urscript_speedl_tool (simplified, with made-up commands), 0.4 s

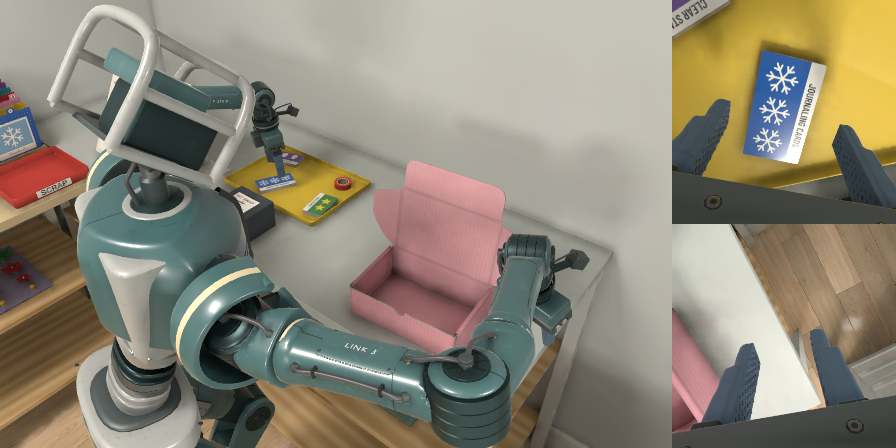R 327 741 683, 28 94 18, 56 -1 -83, 40. L -184 815 1369, 10 99 4, 39 0 -92, 81. Base. Camera 882, -1 60 80, 100 2 0

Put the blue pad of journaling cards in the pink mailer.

right: speedl(in_tool([0.000, 0.000, 0.000, 0.00, 0.00, 0.00]), a=5)
right: rq_move(161)
left: speedl(in_tool([-0.021, -0.001, 0.088, 0.00, 0.00, 0.01]), a=5)
left: rq_move(68)
set_base([0.000, 0.000, 0.000])
